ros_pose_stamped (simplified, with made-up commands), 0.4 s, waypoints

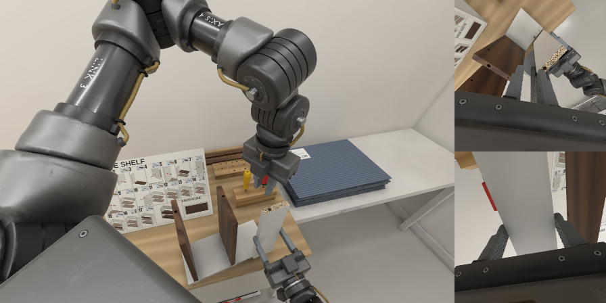R 408 78 194, 60 80 0, -80 60 0, 75. L 410 125 400, 0 0 -100, -19 -98 0, 22. Base. Head 32 42. Camera 121 44 773, 63 40 -67, 54 -84 0
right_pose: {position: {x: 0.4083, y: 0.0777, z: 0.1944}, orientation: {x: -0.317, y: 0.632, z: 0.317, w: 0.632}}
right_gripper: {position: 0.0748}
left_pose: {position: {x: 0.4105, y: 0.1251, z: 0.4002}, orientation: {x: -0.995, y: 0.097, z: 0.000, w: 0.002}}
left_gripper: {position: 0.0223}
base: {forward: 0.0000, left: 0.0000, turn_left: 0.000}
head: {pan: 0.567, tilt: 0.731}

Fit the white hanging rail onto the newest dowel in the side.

right_pose: {position: {x: 0.4183, y: 0.0873, z: 0.1925}, orientation: {x: -0.317, y: 0.631, z: 0.320, w: 0.632}}
right_gripper: {position: 0.0648}
left_pose: {position: {x: 0.4104, y: 0.1254, z: 0.4002}, orientation: {x: -0.995, y: 0.097, z: 0.000, w: 0.002}}
base: {forward: 0.0002, left: 0.0000, turn_left: 0.000}
